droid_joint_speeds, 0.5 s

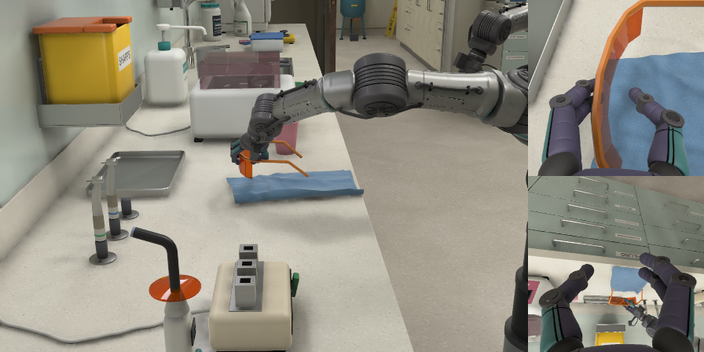R joints 117 42 83 131 -81 -62 -61, 271 -40 142, 23 38 -90, -88 47 -2, 40, tips 0 -26 96, 8 26 96, -8 25 97. L joints 113 55 35 60 -16 -32 11, 484 381 65, 68 -26 -69, -56 -79 -25, 20, tips 0 17 96, 8 -15 97, -8 -13 97. Torso joints 337. Camera -462 1223 474, 69 -65 -33, -69 -72 -2

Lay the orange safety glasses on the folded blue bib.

[0.00, 0.00, 0.00, 0.00, 0.00, 0.00, 0.00, 0.52, 0.000, 0.000, 0.000, 0.000, 0.000, 0.000, 0.000, 0.000, 0.000, -0.32, 0.00, 0.19, -0.10, 0.13, 0.08, -0.21, 0.94, 0.000, 0.000, 0.000, 0.000, 0.000, 0.000, 0.000, 0.000, 0.000, 0.000]
